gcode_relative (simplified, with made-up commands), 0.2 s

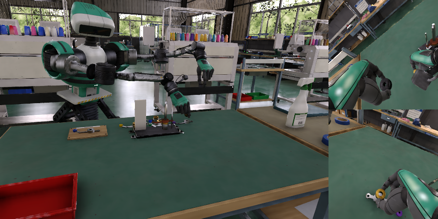R 641 152 48, 18 30 -94, 84 -54 -1, 12, tips 15 28 124, 15 64 125, 6 45 63, -10 43 56, -22 42 51. L 666 259 204, 0 0 -100, -81 59 0, 15, tips 15 -26 124, 16 -68 125, 7 -45 63, -10 -43 56, -22 -42 51. Base. Camera 1130 -817 428, -52 79 -31, 83 56 3

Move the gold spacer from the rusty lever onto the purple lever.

T1 G91 G1 X-0.2 Y-0.2 Z-11.9 A0.0 B0.0 C0.0 S0.0
T2 G91 G1 X0.0 Y0.0 Z0.0 A0.0 B0.0 C0.0 S0.0
